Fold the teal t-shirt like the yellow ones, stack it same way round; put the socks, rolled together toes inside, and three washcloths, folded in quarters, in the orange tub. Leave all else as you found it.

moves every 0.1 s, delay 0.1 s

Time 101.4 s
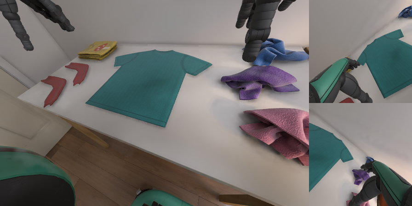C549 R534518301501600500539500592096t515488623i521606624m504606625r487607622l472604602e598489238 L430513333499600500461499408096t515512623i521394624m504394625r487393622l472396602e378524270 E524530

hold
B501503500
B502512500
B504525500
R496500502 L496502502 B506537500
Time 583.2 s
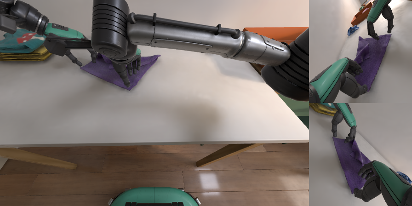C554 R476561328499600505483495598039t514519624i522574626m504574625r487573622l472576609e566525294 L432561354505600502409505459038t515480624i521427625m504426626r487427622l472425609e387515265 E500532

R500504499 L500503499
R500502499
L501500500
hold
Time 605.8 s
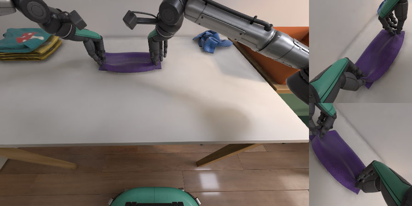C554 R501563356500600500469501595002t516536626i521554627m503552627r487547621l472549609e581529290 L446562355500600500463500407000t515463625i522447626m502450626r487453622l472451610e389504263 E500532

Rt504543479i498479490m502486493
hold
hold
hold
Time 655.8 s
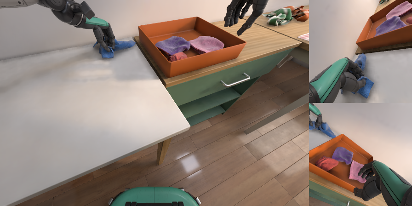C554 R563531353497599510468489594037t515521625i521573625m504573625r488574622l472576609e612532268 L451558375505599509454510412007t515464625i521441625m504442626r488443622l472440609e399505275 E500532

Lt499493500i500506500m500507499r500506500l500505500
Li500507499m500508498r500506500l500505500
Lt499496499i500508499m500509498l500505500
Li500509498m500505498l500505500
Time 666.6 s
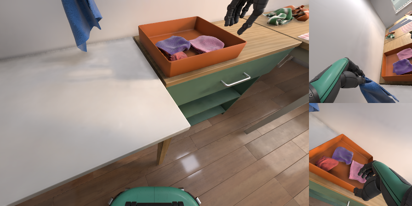C554 R563531353497599510468489594037t515521625i521573625m504573625r488574622l472576609e612532268 L445483369526590535447544428000t516459626i521445627m501448627r487453622l472451609e397492265 E500532

hold
hold
hold
hold
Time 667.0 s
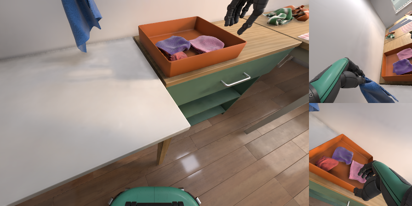C554 R563531353497599510468489594037t515521625i521573625m504573625r488574622l472576609e612532268 L445483369526590535447544428000t516459626i521445627m501448627r487453622l472451609e397492265 E500532

hold
hold
hold
R494498499500501502500t500504499r500498500l500498500 L499499498500498500500
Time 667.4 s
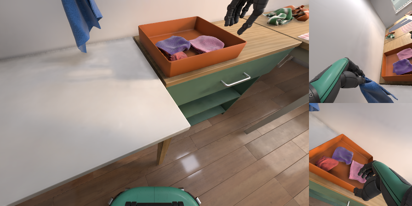C554 R563531353497599510468489594037t515521625i521573625m504573625r488574622l472576609e612532268 L445483369526590535447544428000t516459626i521445627m501448627r487453622l472451609e397492265 E500532

R488496498500503504500t501508499i499497500m500498500 L498500496500496500500
R483495497500504506500t500503500i499500500m501500500 L498499495500494499500
R482494497500504507500t500505500i500498500m500499500 L498499495501493499500
R481495497500505507500t500496500i501500500m500499500 L499499494500493500500
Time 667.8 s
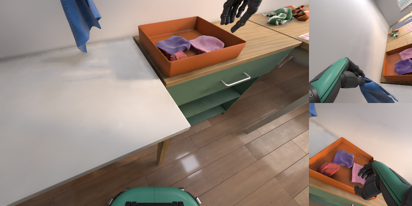C554 R557529352490599510473487595031t515526624i521572625m504572625r488572622l472574609e611533269 L444483367524590537452544424000t516459626i521445627m501448627r487453622l472451609e396491263 E500532

R479495497500505507500i500499500 L498499494500493500500
R477494497500506508500t500496500 L498500494500492500500
R476494497500506509500 L497500494500491500500
R474494497501506509500 L497499493500491500500
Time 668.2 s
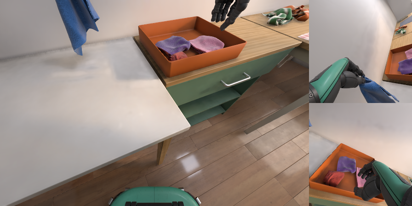C554 R548527351480597511482485597033t515523624i521571625m504571625r488572622l472574609e609533271 L443483365519590540462544419000t515459626i521445627m501448627r487453622l472451609e393490259 E500532

R473494497501506509500 L497500493500490500500
R472494497500507509500 L497500493499490500500
R471495497500507510500e491500508 L497500493499490500500
R469495497500507511500 L497500493500489501500
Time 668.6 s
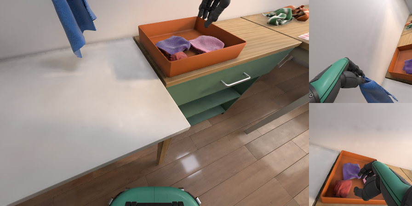C554 R535524350468594514494483598033t515522624i521571625m504571625r488572622l472574609e605535275 L441483362513590542474544414000t515459626i521445627m501448627r487453622l472451609e392488254 E500532

R469495497500507511500 L497500493500489501500
R469496496500507510500 L497500493500489500500e499497495
R468497497500507510500 L497500494500488500500
R467498497501508511500 L496500494499488500500
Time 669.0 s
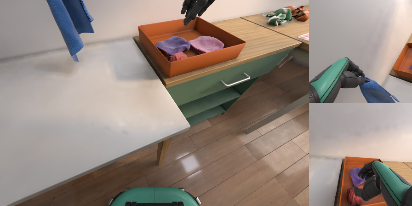C554 R523523349456588518505483598033t515522624i521571625m504571625r488572622l472574609e600536279 L439484360507590544487544411000t515459626i521445627m501448627r487453622l472451609e391486251 E500532

R467498497501508511500 L497500493499489500500
R467498497500507510500 L497500493500489500500
R466498497500506509500 L496500494500488500500
R466499497501506508500 L496500494500488501500
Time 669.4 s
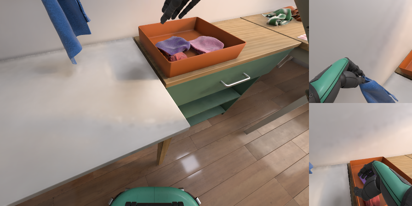C554 R507522348444579524520485597033t515522624i521571625m504571625r488572622l472574609e593538284 L437484357498590544505544410000t515459626i521445627m501448627r487453622l472451609e392484249 E500532

R466499497501506508500e479500510 L497500494499489501500
R466499498500505508500 L497500494499489500500
R467498498500505508500 L496500495500489500500
R468500498500506508500 L496501495500489500500
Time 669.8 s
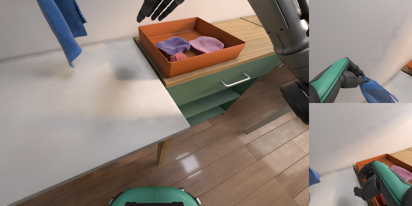C554 R492521348437572529530488595033t515522624i521571625m504571625r488572622l472574609e583539288 L435485355491590543520544412000t515459626i521445627m501448627r487453622l472451609e395481248 E500532

R468500498501506508500 L496501495500489500500
R469500498501505508500 L497501495499490500500
R470500498500505508500 L497500495499490500500
R471499498500505507500e477499505 L497500496500491501500
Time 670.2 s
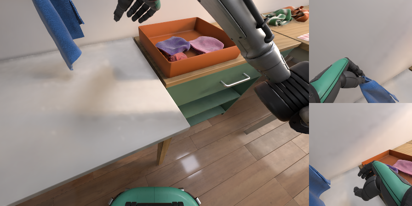C554 R478521347431564535539492592033t515522624i521571625m504571625r488572622l472574609e571540292 L433485353484590541534544417000t515459626i521445627m501448627r487453622l472451609e397478248 E500532

R472499498501504507500e478497504 L497500496500491501500
R474500499501504506500 L497500496500491500500
R475500499500504506500 L497500496500492500500
R477500499500504506500 L497501497499493500500
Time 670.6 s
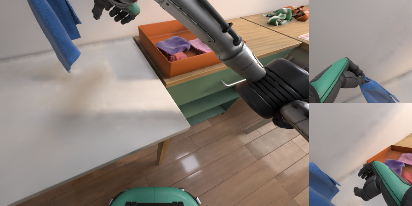C554 R466520347428557539545496589033t515522624i521571625m504571625r488572622l472574609e561539293 L432485351479590539544544422000t514459626i521445627m501448627r487453622l472451609e400475248 E500532

R479500499500504505500 L497501498499493500500
R481500499501503505500 L498500498500493500500e504499505
R484499499501503504500 L498500498500494500500
R491500499 L499500498
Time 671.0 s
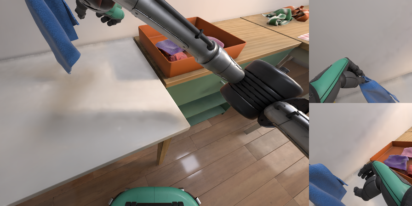C554 R457520347426551543549499587033t515522624i521571625m504571625r488572622l472574609e553540293 L430485350475590536551544426000t514458626i521445627m501448627r487453622l472451609e402474249 E500532

hold
R500500500
hold
hold
hold
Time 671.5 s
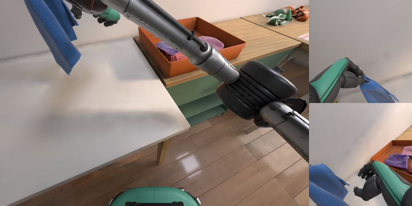C554 R455520347426550544551500586033t515522624i521571625m504571625r488572622l472574609e550540293 L430486350474590535553544428000t514458626i521445627m501448627r487453622l472451609e403474250 E500532

hold
hold
hold
hold
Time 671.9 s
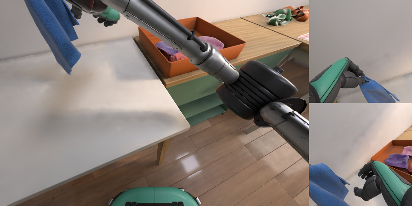C554 R455520347426550544551500586033t515522624i521571625m504571625r488572622l472574609e550540293 L430486350474590535553544428000t514458626i521445627m501448627r487453622l472451609e403474250 E500532

hold
hold
hold
R496499501500502501500t500504500i500496500m500495500r500495500l500495500
R492500503500504501500e490493500
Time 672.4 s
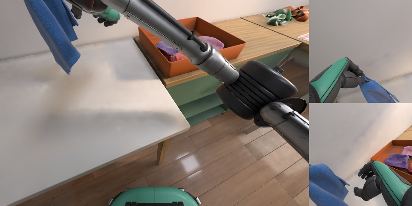C554 R455520347426550544551500586033t515522624i521571625m504571625r488572622l472574609e550540293 L430486350474590535553544428000t514458626i521445627m501448627r487453622l472451609e403474250 E500532

R489501504500505500500t500504500i500496500m500495500r500495500l500495500e489486501
R488501506500507500500t500499500i501500500m500501500e488482501
R487502507500507500500t500506499i500497500m500499500e486480500
R487503508500507500500t500501500i500498500e485480499
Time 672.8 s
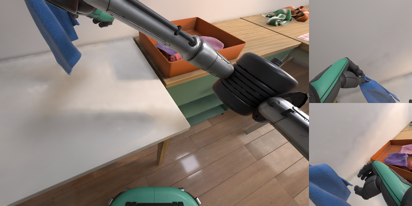C554 R451521349429550549557500582025t515526624i521567625m504566625r488567622l472569609e545535293 L430486350474590535553544428000t514458626i521445627m501448627r487453622l472451609e403474250 E500532

R488504508500506500500t500503500e485480499
R489504509500505500500t501510498i500494499m500496499e487483498
R490504510500503500500t500501500i500499500m500499500e490485498
R491505509t500498500i500501500e493487498
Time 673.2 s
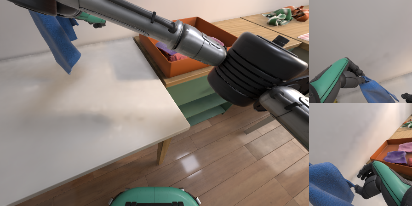C554 R445523353433550555564501577019t515530624i521564625m504565625r488566622l472568609e540527293 L430486350474590535553544428000t514458626i521445627m501448627r487453622l472451609e403474250 E500532

R493506507t499494502m500502501e495490498
R495504506e495493499
R497502503e498497499
R499502501500500500500
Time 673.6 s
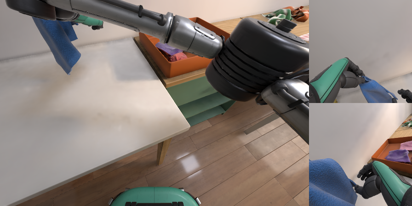C554 R442525356434550556565501576021t515529624i521565625m504565625r488566622l472568609e537522292 L430486350474590535553544428000t514458626i521445627m501448627r487453622l472451609e403474250 E500532

hold
R501500499
hold
hold
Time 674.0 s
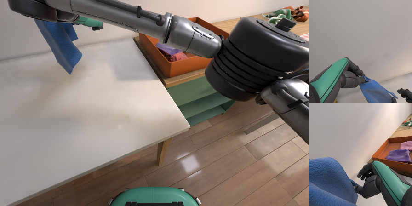C554 R441526357434550556565501576022t515528625i521565625m504566626r488566622l472568609e537522292 L430486350474590535553544428000t514458626i521445627m501448627r487453622l472451609e403474250 E500532

hold
hold
hold
hold
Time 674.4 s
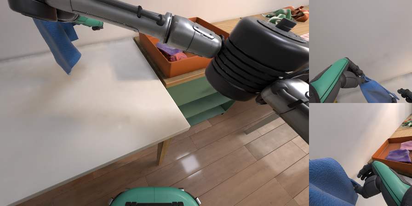C554 R442526357434550556565501576022t515528625i521565625m504566626r488566622l472568609e537522292 L430486350474590535553544428000t514458626i521445627m501448627r487453622l472451609e403474250 E500532

hold
hold
R499501502
R499502504501500500500e499495500
R498503506e500492499
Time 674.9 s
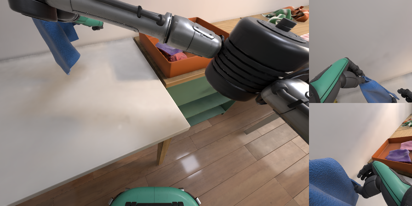C554 R441526357434550556565501576022t515528625i521565625m504566626r488566622l472568609e536522292 L430486350474590535553544428000t514458626i521445627m501448627r487453622l472451609e403474250 E500532

R498502507e498493499
R498502506e497494499
R499502506e498495499
hold
